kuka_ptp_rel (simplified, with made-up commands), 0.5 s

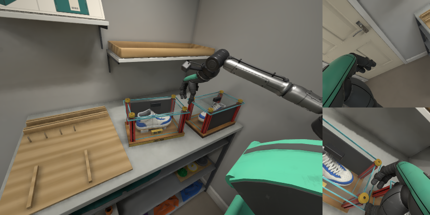R joints 87 102 -68 109 78 -68 31, 441 -526 220, 0 0 -100, 93 -37 0, 38, tips 15 20 124, 24 73 126, 6 73 125, -10 40 66, -22 39 59. L joints 93 74 -33 96 80 -108 15, 443 427 422, 0 1 -100, -100 0 0, 96, tips 15 12 123, 21 -106 124, 4 -106 125, -13 -107 122, -28 -104 102. Torso joints 240. Base. Head -42 26. Camera 127 -61 494, 61 -60 -52, -66 -75 9

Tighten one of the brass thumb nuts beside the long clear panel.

R: PTP_REL {A1 -3.14, A2 1.33, A3 -3.86, A4 1.67, A5 -2.73, A6 6.83, A7 2.53}
R: GRIP(29.5)
R: SET_thumb({thumb_x -0.1, thumb_y 2.9, thumb_z -0.8})
R: SET_index({index_x 0.0, index_y -3.5, index_z -1.0})
R: SET_middle({middle_x 0.0, middle_y -3.1, middle_z -0.5})
